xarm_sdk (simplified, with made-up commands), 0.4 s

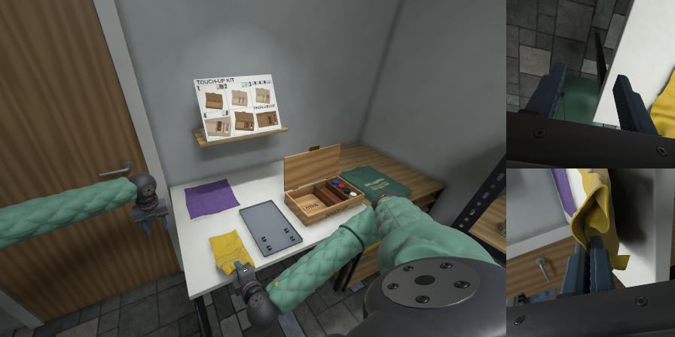R 525 -262 81, 92 -17 -36, -35 6 -93, 3. L 787 -64 163, 0 0 -100, -18 -98 0, 50. Base. Head -35 32. Camera 137 -55 782, 69 -48 -54, -57 -82 0
right.set_servo_cartesian([525.4, -261.7, 81.2, -111.1, 0.0, -100.3])
right.set_gripper_position(23)
left.set_servo_cartesian([786.8, -63.6, 162.7, -180.0, -0.1, -10.1])
left.set_gripper_position(389)
base.move(0.0, 0.0, 0.0)
head.move(-35.0, 32.1)

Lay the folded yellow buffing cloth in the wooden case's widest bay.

right.set_servo_cartesian([548.8, -266.9, 123.4, -126.0, 0.0, -100.3])
right.set_gripper_position(3)
left.set_servo_cartesian([787.0, -63.6, 162.6, -180.0, -0.1, -10.1])
head.move(-34.9, 32.1)
